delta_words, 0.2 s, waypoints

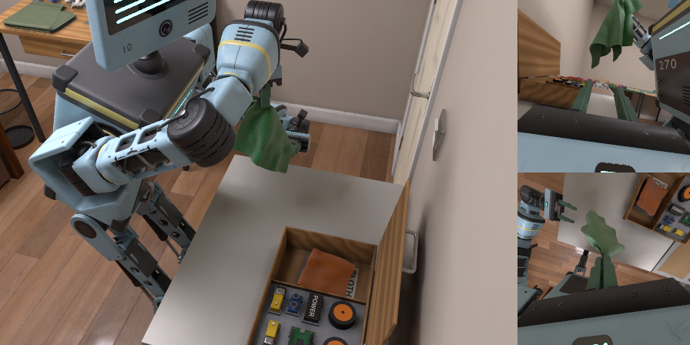R 2 661 949, 0 100 1, 29 1 -96, 3. L 62 943 1089, -27 -33 -91, -96 0 28, 40. Base. Camera 1096, -1 69 73, 100 2 0

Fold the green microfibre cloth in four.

R down 1 near 1 ccw 6 close 3 L left 1 near 2 tipnear 1 tipleft 1
